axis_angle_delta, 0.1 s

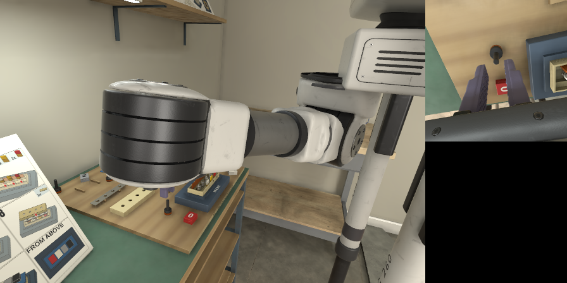R 595 12 87, 0 0 -100, 2 -100 0, 22. Base. Camera 275 495 450, 35 -87 -36, -92 -39 5

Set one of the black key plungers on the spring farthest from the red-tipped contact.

position: 0.0 0.0 -0.5; rotation: 0.70 0.05 0.72 0.2
base: 0.0 0.0 0.0
